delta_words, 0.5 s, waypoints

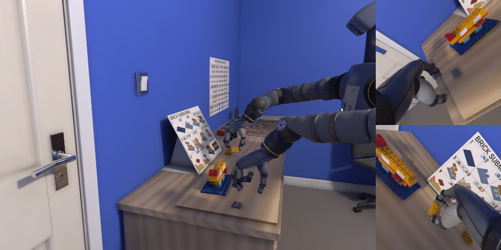R 210 323 1159, 0 100 -1, -100 0 7, 25, tips 15 25 124, 24 66 125, 7 65 125, -10 43 56, -22 42 51. L 186 338 756, 0 100 0, 90 0 -45, 46, tips 15 -16 125, 23 -77 126, 7 -77 125, -9 -40 65, -21 -39 59. Base. Camera 440, 0 18 98, 100 1 0

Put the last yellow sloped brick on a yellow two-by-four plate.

R left 75 up 10 near 117 cw 13 close 15t503538483i498482494m498478489r500500500l500500500 L right 0t500501500i499500500m500500500r500500500l500500499 B500500500
